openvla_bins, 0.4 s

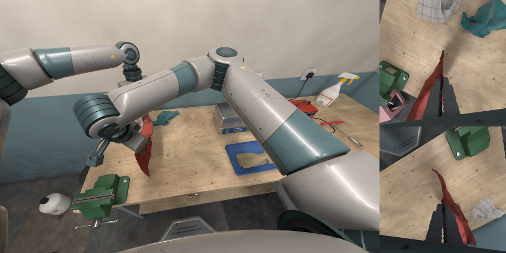R -193 77 495, -5 38 93, -86 -48 15, 5. L -221 -63 619, 3 78 62, 69 -46 56, 4. Base. Head -8 48. Camera 1582, 0 -67 -75

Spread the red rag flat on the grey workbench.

140 141 144 128 128 128 7 140 141 145 128 128 128 6 128 128 128 128 128
